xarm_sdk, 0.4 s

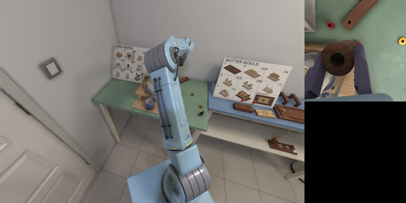R 652 -319 250, 47 -24 -85, -44 -90 1, 38. Base. Head -23 46. Camera 14 153 676, 64 -27 -72, -39 -92 0
arm.set_servo_cartesian([651.9, -319.1, 250.1, 179.1, -32.0, -25.5])
arm.set_gripper_position(451)
base.move(0.0, 0.0, 0.0)
head.move(-23.0, 45.9)

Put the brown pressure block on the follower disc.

arm.set_servo_cartesian([660.0, -229.3, 271.2, 181.2, -32.1, -23.2])
arm.set_gripper_position(11)
base.move(-0.1, 0.0, 0.0)
